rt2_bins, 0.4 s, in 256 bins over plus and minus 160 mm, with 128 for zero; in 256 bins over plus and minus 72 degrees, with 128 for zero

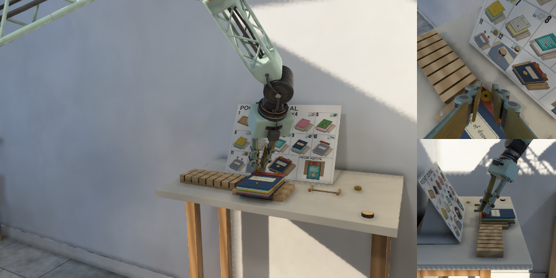R 1001 -267 89, 43 37 -82, 64 -77 0, 21. Base. Camera -139 -732 423, 85 50 -19, 50 -87 -4

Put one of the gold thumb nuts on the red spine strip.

0 128 128 128 128 128 128 208 128 128 128
